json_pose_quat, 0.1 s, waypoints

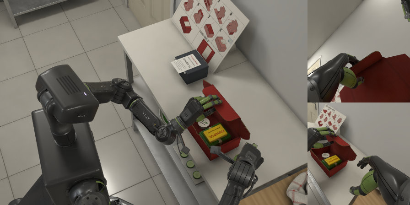R 553 -157 1043, 0 30 -95, 85 50 16, 70, tips 15 5 124, 24 89 126, 6 89 125, -10 41 66, -21 39 60. L 575 85 1034, 98 15 -16, -15 -3 -99, 31, tips 15 -29 124, 25 -75 126, 6 -75 126, -10 -40 62, -22 -39 57. Base. Camera 89 -696 2244, 18 58 -80, 95 -32 -2
{"right": {"position": [0.553, -0.157, 1.043], "rotation": [0.073, -0.484, -0.862, -0.132], "gripper": 0.070, "thumb": [0.015, 0.005, 0.124], "index": [0.024, 0.089, 0.126], "middle": [0.006, 0.089, 0.125], "ring": [-0.010, 0.041, 0.066], "little": [-0.021, 0.039, 0.060]}, "left": {"position": [0.575, 0.085, 1.034], "rotation": [0.492, -0.579, 0.492, -0.424], "gripper": 0.031, "thumb": [0.015, -0.029, 0.124], "index": [0.025, -0.075, 0.126], "middle": [0.006, -0.075, 0.126], "ring": [-0.010, -0.040, 0.062], "little": [-0.022, -0.039, 0.057]}, "base": [0.000, 0.000, 0.000]}

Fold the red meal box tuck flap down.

{"right": {"position": [0.554, -0.157, 1.043], "rotation": [0.073, -0.482, -0.864, -0.130], "gripper": 0.068, "index": [0.024, 0.090, 0.126], "middle": [0.006, 0.090, 0.125], "ring": [-0.010, 0.041, 0.067]}, "left": {"position": [0.584, 0.087, 1.008], "rotation": [0.488, -0.582, 0.496, -0.421], "gripper": 0.019, "thumb": [0.015, -0.028, 0.124], "index": [0.023, -0.068, 0.124], "middle": [0.006, -0.069, 0.124], "ring": [-0.011, -0.041, 0.068], "little": [-0.021, -0.039, 0.059]}}
